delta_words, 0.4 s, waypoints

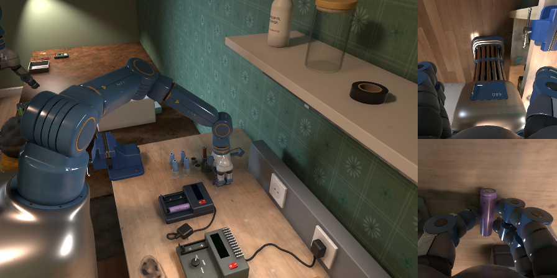R 53 758 924, 1 100 -4, 34 -4 -94, 14, tips 0 -19 116, 15 18 117, -15 18 118. L -604 405 920, 0 100 0, 94 0 35, 115, tips 0 72 116, 15 -71 117, -15 -71 117. Camera 787, 1 54 84, 100 -1 0

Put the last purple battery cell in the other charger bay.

R left 6 up 44 near 7 tipaway 1 tipright 4 close 4t500501499i500499499m500498499 L right 0
